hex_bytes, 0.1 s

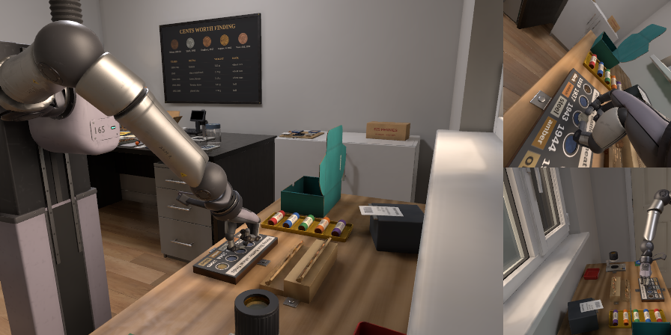R -27 348 696, 0 100 0, 68 0 74, 6, tips 14 25 90, 15 52 92, 5 37 56, -9 35 50. Base. Camera 1130, 0 23 97, 100 2 0

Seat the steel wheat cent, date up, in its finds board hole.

80080081E7F47C97F3F7A800800800800800800800800800800800800800800800
